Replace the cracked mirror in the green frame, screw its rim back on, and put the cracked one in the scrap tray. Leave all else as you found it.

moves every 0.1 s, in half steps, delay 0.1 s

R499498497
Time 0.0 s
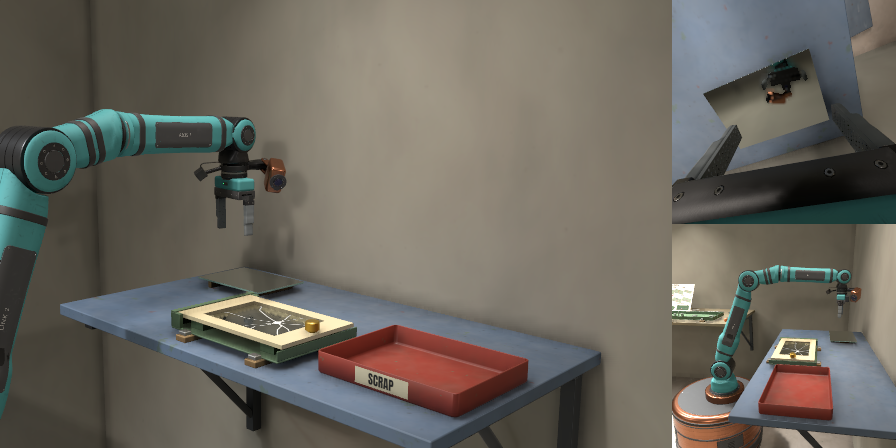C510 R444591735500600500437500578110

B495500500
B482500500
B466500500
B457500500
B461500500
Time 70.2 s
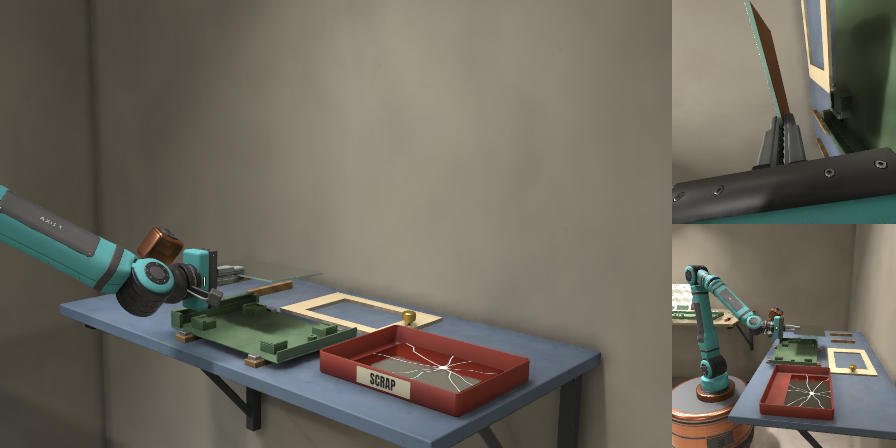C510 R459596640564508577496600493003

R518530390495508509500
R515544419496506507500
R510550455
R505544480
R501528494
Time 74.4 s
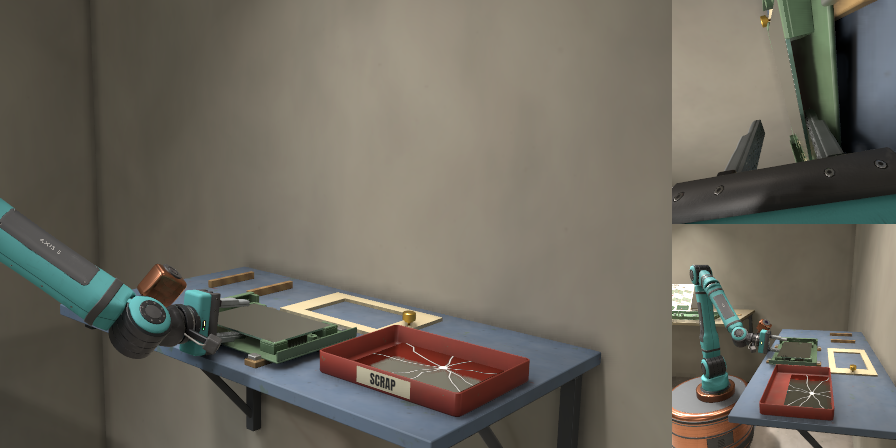C510 R462612621566514574490599489050

R476496474
R473498470
R473498470
R479490476497504498500
R487480483494510494500
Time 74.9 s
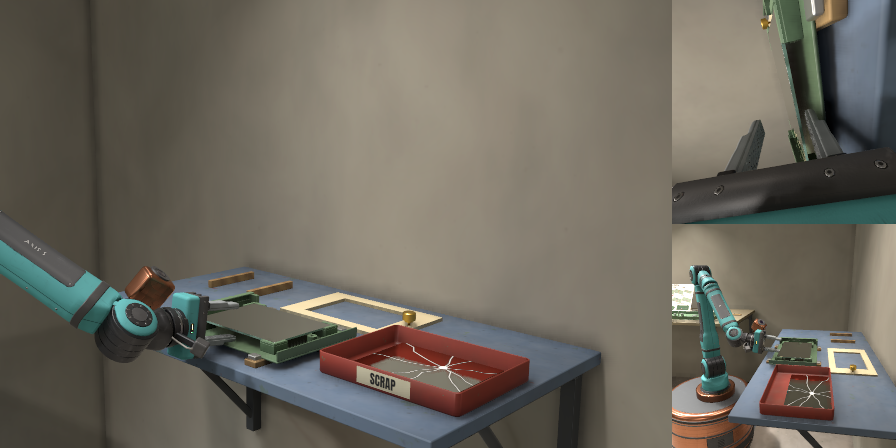C510 R457611615567515573491599489050

R494468487487518490500
R499460490484524488500
R504456493478526490500
R514460499476528493500
R529470510473528498500
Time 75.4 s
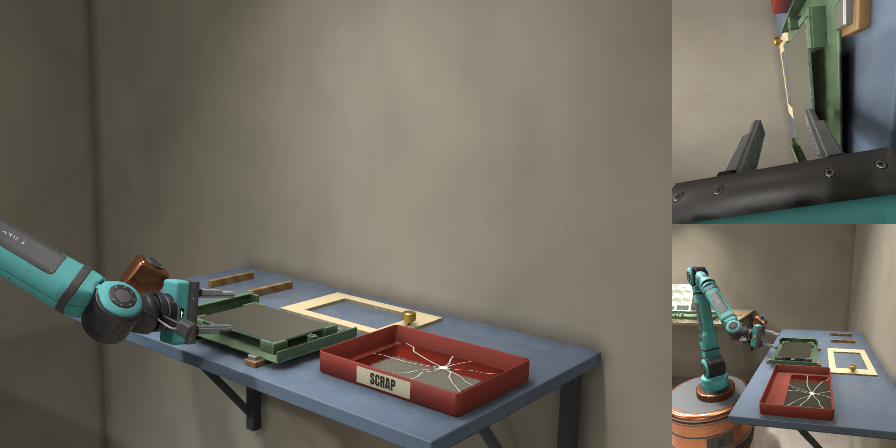C510 R458603614579519558494597477050

R539482520473526503500
R547492530472524509500
R553498536473522514500
R554502539471520518500
R552502537474518517500
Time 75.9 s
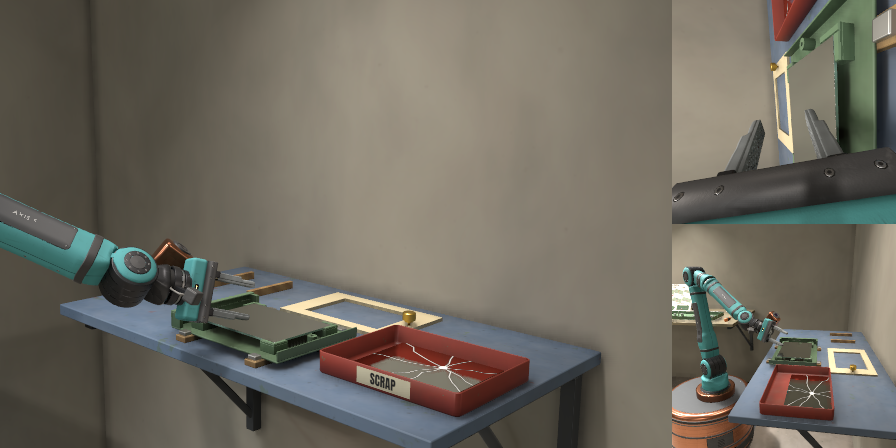C510 R469603620585536538481589459050

R542498527479516513500
R530496515485512510500
R518498513490506508500
R512502512492502509500
R511504513492502509500
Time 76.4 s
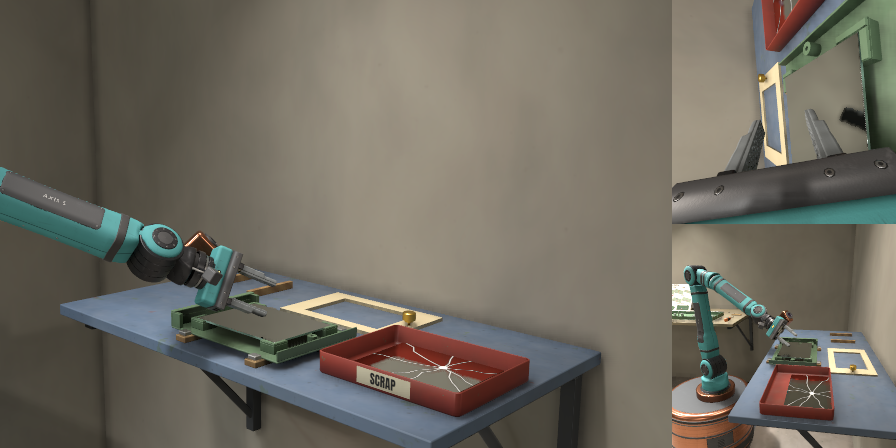C510 R475603624585545528472583452050

R514500513492502509500
R520498517490504513500
R531500523484508519500
R541502529479510525500
R545502533477510528500
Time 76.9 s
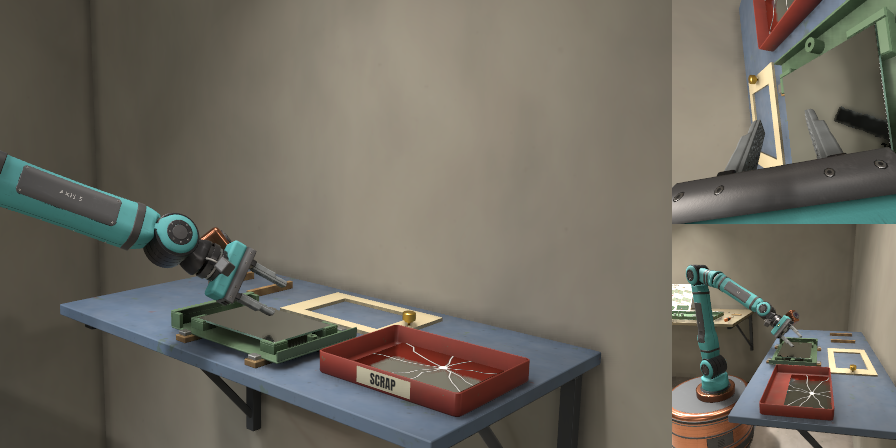C510 R480604628580556521461575446050

R545502533477510531500
R543502534481508533500
R541502533483508534500
R538502534483506534500
R538502534484504535500
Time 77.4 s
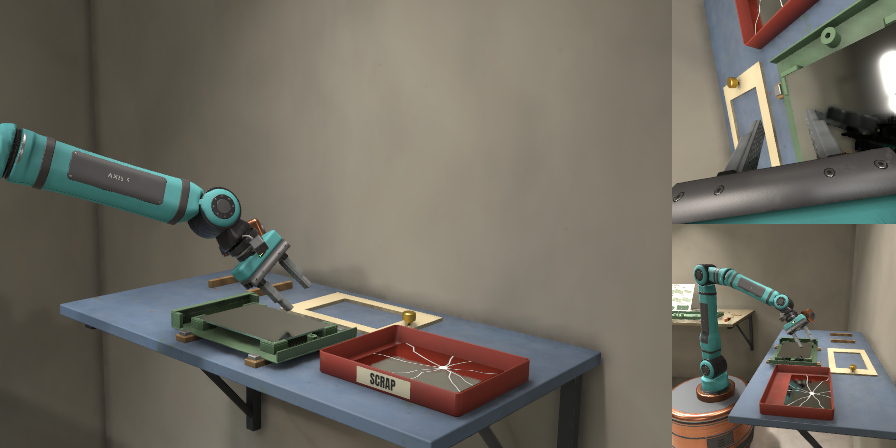C510 R490605636563577505441553439050

R537502536486502536500
R536500533489500535500
R535500535490498536500
R534500534492496537500
R534500534492494537500
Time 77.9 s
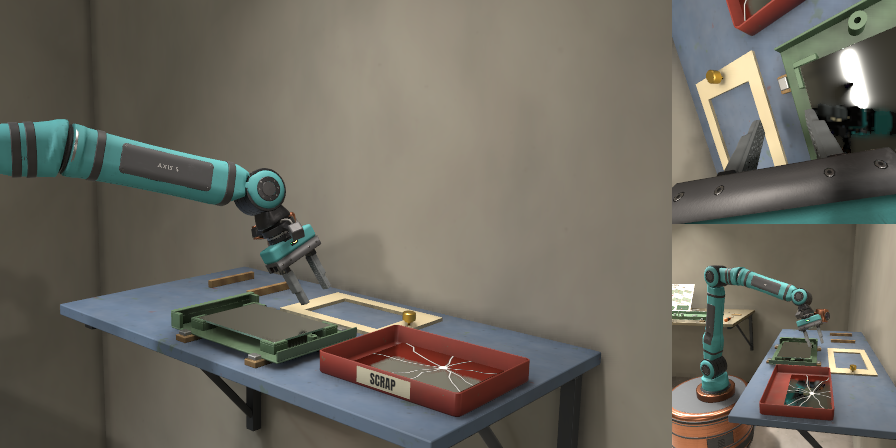C510 R497605642543590499431533436050

R534500534494494538500
R533498535497492537500
R533498535498492538500
R531498534499490537500
R527498532500488535500
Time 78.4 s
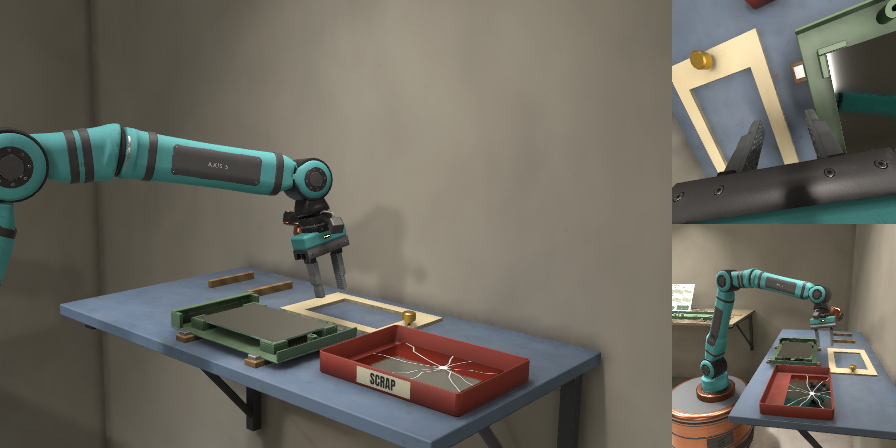C510 R505606650517598498429511431050

R525498529502488532500
R519496523502490524500
R514496515502494517500
hold
hold
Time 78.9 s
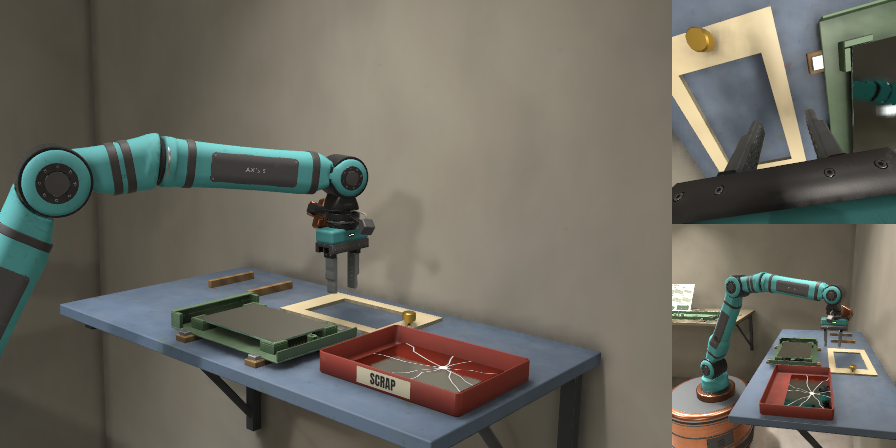C510 R509606654500600500432500427050

hold
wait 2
R497514501500500500492
R497530501
R496556502
R496568502500498500500
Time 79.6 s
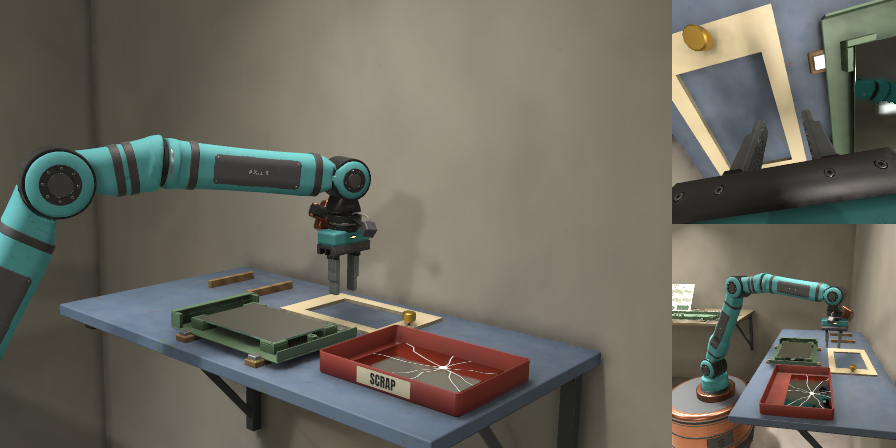C510 R509609654500600500432500427042

R495570501
R496560500
R497546498
R498534499
R498520499
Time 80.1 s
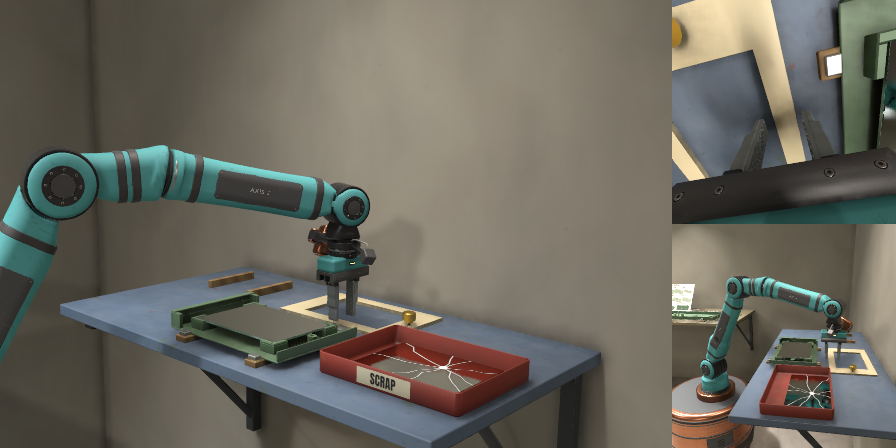C510 R509622654500600500433500426042

R497508501
R497500501
hold
hold
R497498501500500500460
R497496501500500500460
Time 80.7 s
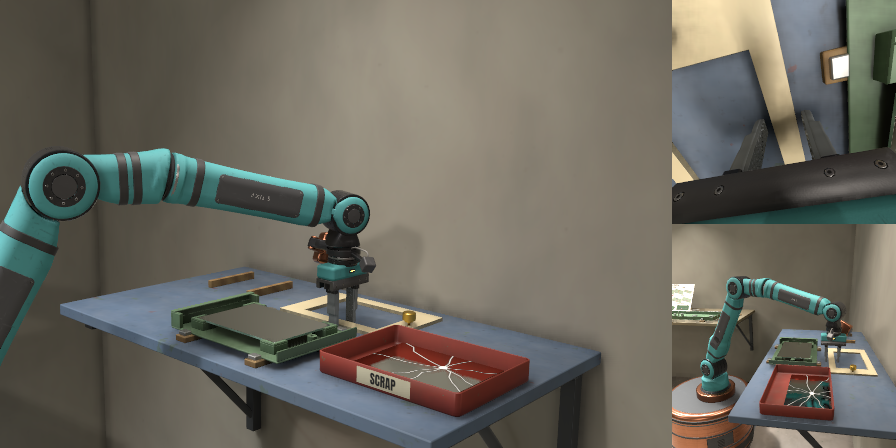C510 R509624654500600500433500426036

R497496501500500500464
hold
hold
hold
hold
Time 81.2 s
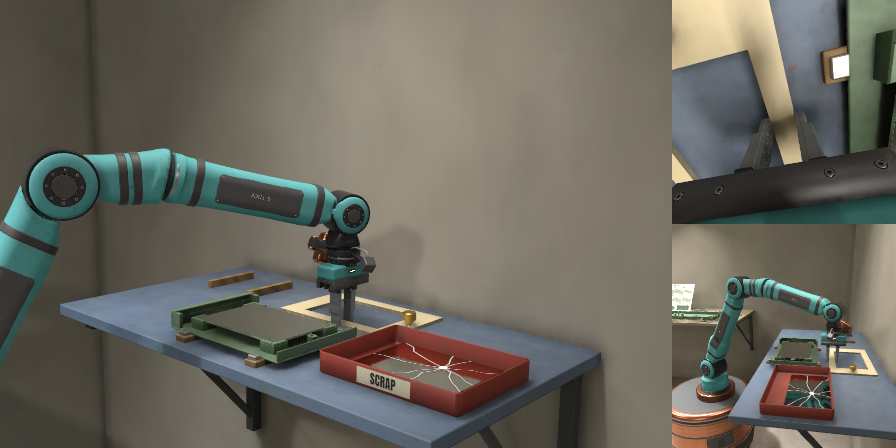C510 R509624654500600500433500426027

hold
hold
hold
hold
R498488499
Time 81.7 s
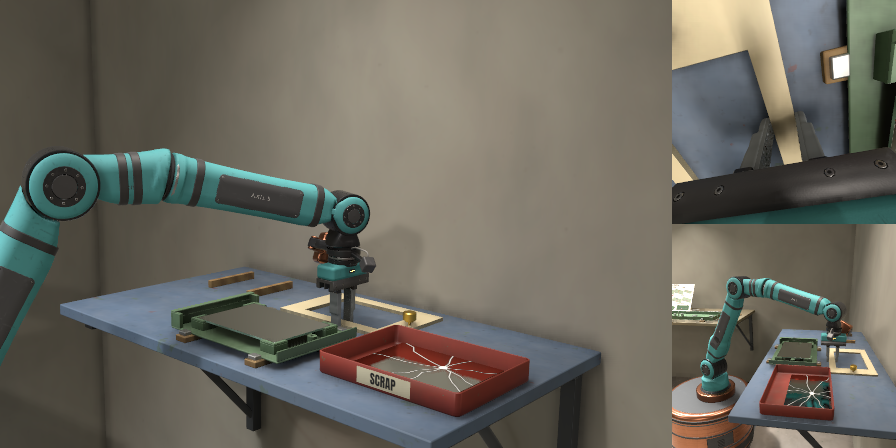C510 R509624655500600500433500426027

R498480499
R497468501
R497458501
R497446501503500495500
R495436497503498490500
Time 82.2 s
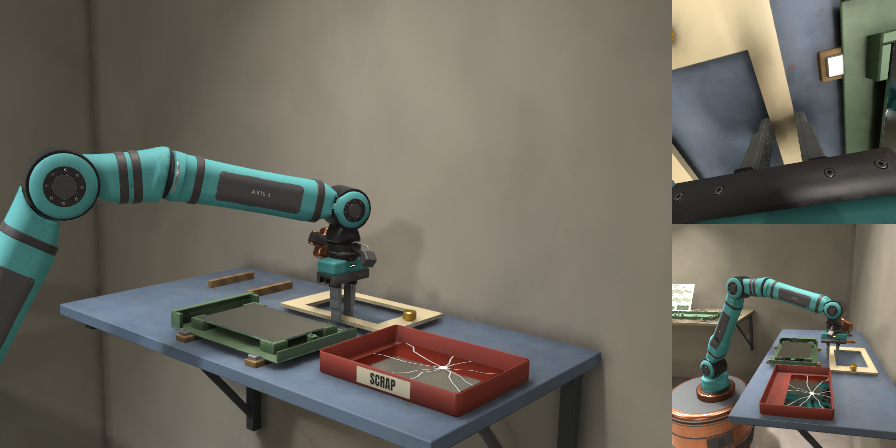C510 R509620654499600500433499426027

R476426477503498488500
R452424456502496489500
R424438428499498495500
R407458413497500498500
R399474404495502501500
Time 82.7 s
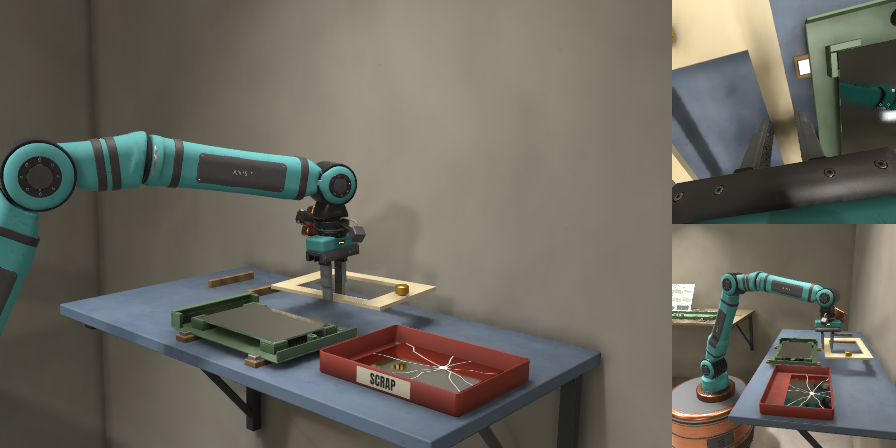C510 R499606645504600499434502425027

R395478402495502501500
R394480401495502501500
R394478401
R395480402496502500500
R397482403496502500500
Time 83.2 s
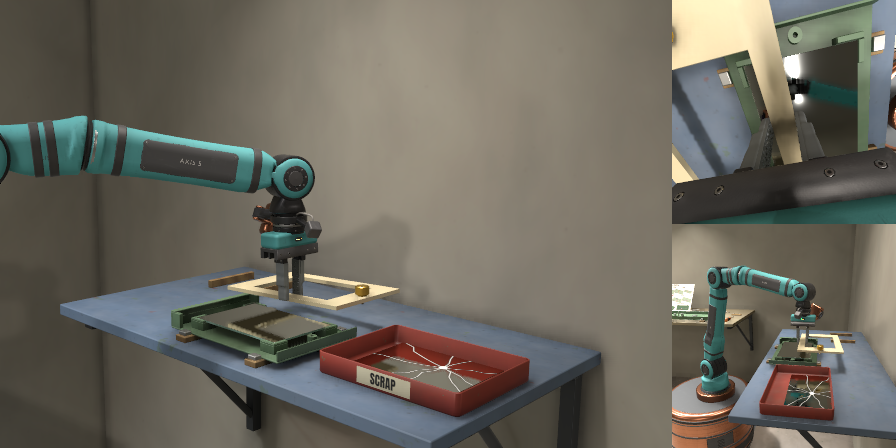C510 R479603626503600496433499425027

R407492413496502500500
R421504426497502498500
R449518452
R472528477
R491522495
